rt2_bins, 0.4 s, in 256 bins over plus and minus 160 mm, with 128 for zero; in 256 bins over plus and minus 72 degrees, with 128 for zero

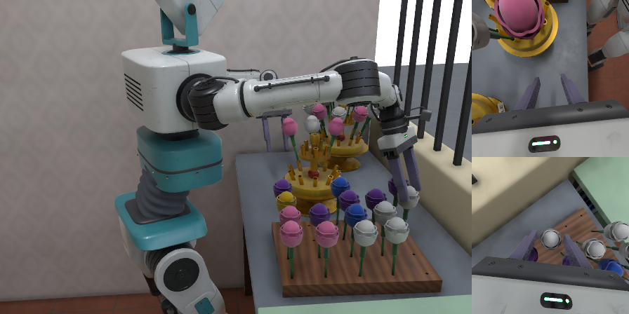R 554 -371 176, 12 -32 -94, -93 -36 0, 70. L 479 179 142, -11 -40 -91, -96 27 -1, 54. Base. Camera -320 -1118 704, 41 84 -36, 89 -45 -3

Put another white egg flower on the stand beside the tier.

0 127 128 113 128 128 128 116 128 128 128 128 128 128 147 128 128 128
